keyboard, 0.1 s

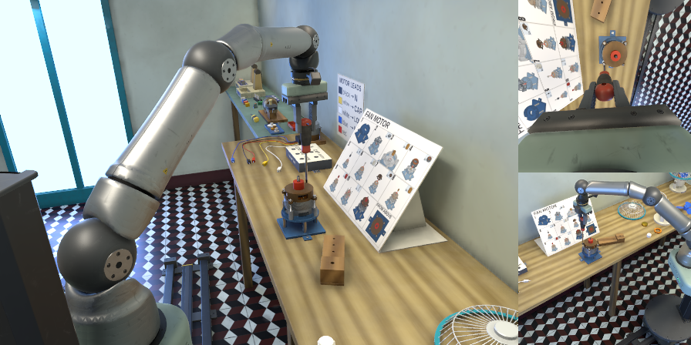R 104 325 1102, 0 100 0, -96 0 -29, 29. Base. Camera 610, -2 38 93, 100 7 0

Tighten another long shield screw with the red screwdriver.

> d1 q12 x9
